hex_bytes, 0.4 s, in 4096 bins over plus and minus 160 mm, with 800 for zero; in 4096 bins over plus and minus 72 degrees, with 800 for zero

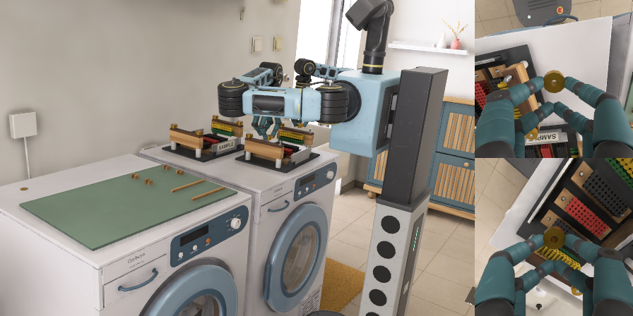R 276 421 1833, 0 100 0, -100 0 -6, 20, tips 18 -17 131, 19 19 131, -19 6 127, -19 -6 127. L 125 420 1612, 0 100 0, -73 0 -69, 20, tips 18 18 130, 19 -18 130, -19 -6 126, -19 6 126. Base. Camera 1420, 2 30 95, 100 -6 0

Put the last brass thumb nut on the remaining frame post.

802804800800800800F2A8008008008008008008008008008008008007FF804801800800800F3E8008008008008008008008008008008008007E65007E2
